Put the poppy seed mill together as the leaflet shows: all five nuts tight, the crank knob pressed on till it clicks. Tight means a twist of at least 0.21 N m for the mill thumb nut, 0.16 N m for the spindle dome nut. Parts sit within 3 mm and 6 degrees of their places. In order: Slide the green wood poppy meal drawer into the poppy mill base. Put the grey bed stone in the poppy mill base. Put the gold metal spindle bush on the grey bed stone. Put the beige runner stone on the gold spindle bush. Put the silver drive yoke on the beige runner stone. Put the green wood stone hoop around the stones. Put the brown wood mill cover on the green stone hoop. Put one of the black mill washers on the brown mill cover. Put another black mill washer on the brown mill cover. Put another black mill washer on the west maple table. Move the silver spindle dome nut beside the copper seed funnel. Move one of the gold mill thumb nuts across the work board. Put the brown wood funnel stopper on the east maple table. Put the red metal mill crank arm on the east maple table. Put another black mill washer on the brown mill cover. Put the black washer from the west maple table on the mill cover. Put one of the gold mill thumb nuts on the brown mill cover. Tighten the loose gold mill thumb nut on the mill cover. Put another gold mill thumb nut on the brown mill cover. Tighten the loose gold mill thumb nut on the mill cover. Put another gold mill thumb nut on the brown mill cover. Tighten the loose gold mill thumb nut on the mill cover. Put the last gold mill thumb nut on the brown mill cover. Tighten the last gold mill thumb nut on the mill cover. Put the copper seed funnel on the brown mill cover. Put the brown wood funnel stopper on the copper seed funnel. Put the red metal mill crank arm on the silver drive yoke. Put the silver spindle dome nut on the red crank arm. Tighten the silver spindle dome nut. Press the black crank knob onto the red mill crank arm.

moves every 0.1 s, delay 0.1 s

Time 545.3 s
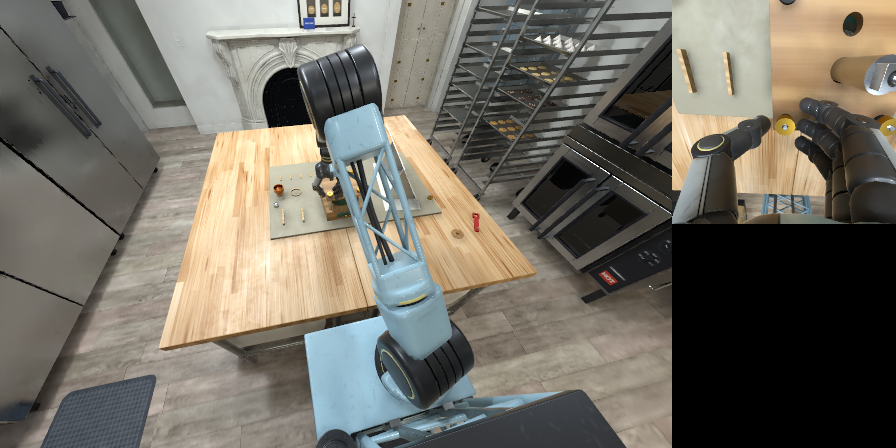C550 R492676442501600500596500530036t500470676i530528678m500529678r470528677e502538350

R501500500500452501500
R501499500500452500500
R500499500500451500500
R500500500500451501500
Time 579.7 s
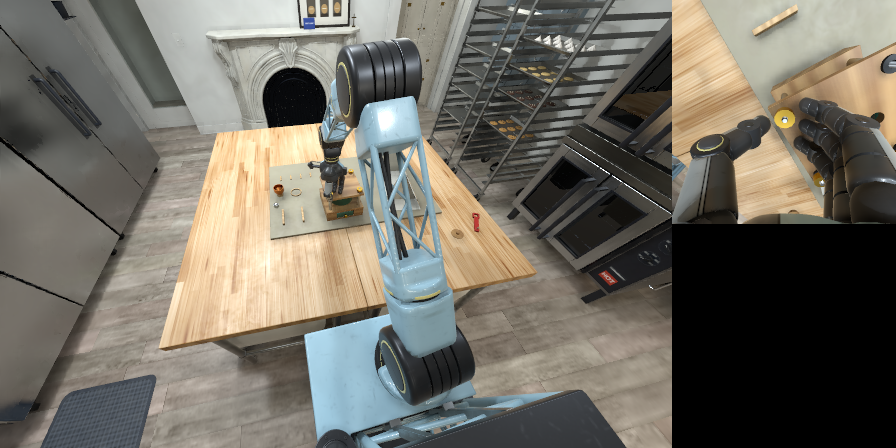C550 R495676441500600500528500596037t500470675i530527678m500530678r470526678e516536353

hold
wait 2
Rt500502500i500497500m500498500r500497500
Rt500504500i500495500m500496500r500496500
R500500500500501500500m500496500r500496500
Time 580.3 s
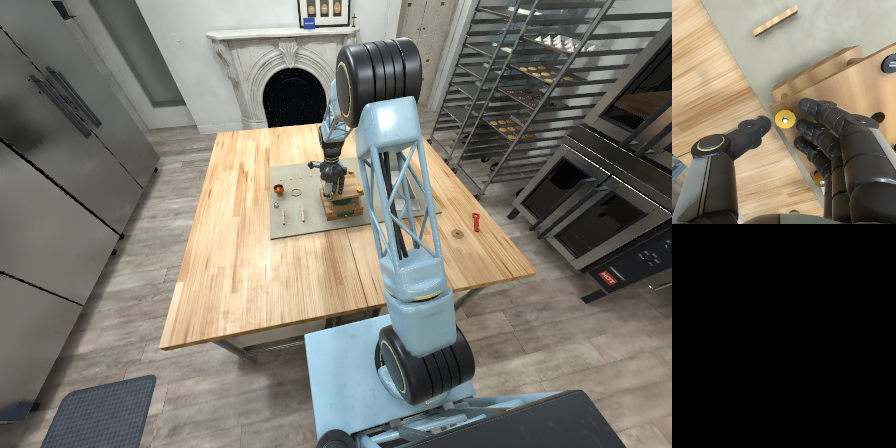C550 R495676441500600500529500596032t500471675i530526678m500526678r470525678e516536353

Rt500504500i500495500m500496500r500496500
Rt500504500i500495500m500496500r500496500
R500500500500501500500t500504500i500495500m500496500r500496500
Rt500504500i500495500m500496500r500496500
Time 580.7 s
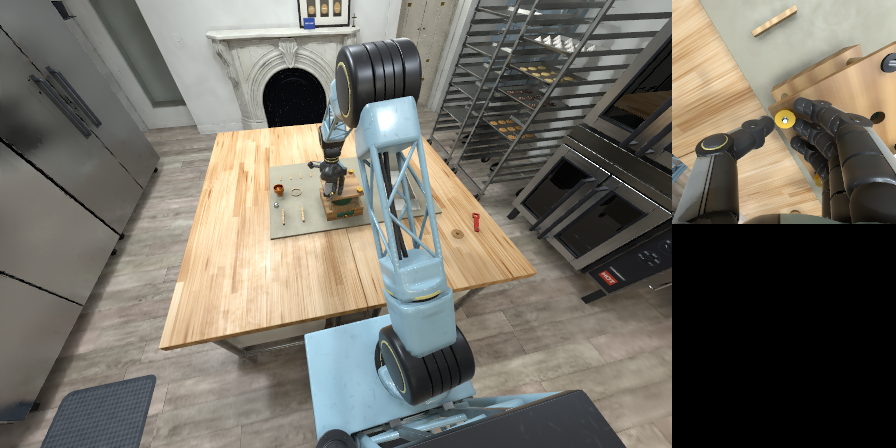C550 R495676441500600500530500596023t500476675i530520678m500522678r470521678e515536353

Rt500504500i500495500m500501500r500496500
R500499500500501500500t500504500i500495500m500501500r500496500
Rt500499500i500495500r500496500
R500500500500502500500i500495500r500496500
